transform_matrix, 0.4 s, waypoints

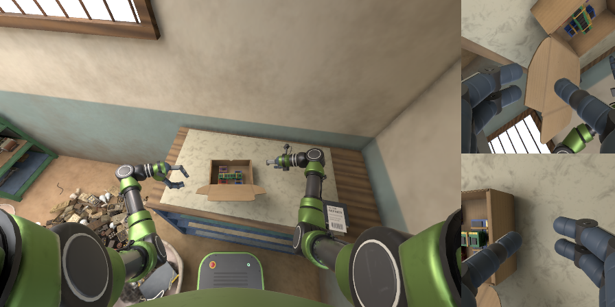R 583 -223 1001, 36 33 -87, 6 -94 -33, 29, tips 0 -24 145, 12 22 146, -12 22 147. L 475 227 1041, -6 -75 -66, 64 -53 55, 29, tips 0 24 145, 12 -22 146, -12 -23 147. Base. Head 0 56. Camera 105 0 1820, 56 0 -83, 0 -100 0
right matrix: 0.931 0.064 0.361 0.583 -0.063 -0.942 0.330 -0.223 0.361 -0.330 -0.872 1.001; gripper: 0.029; thumb: 0.000 -0.024 0.145; index: 0.012 0.022 0.146; middle: -0.012 0.022 0.147
left matrix: 0.764 0.643 -0.056 0.475 0.395 -0.534 -0.747 0.227 -0.510 0.549 -0.662 1.041; gripper: 0.029; thumb: 0.000 0.024 0.145; index: 0.012 -0.022 0.146; middle: -0.012 -0.023 0.147
base: 0.000 0.000 0.000
head: 0.000 0.979

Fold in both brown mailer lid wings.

right matrix: 0.920 -0.382 0.086 0.519 -0.360 -0.737 0.572 -0.235 -0.156 -0.557 -0.816 1.012; thumb: 0.000 -0.023 0.145; index: 0.012 0.023 0.146; middle: -0.012 0.023 0.147
left matrix: 0.751 0.658 -0.057 0.463 0.374 -0.495 -0.784 0.212 -0.544 0.568 -0.618 1.028; gripper: 0.030; index: 0.012 -0.023 0.147
head: 0.002 0.978
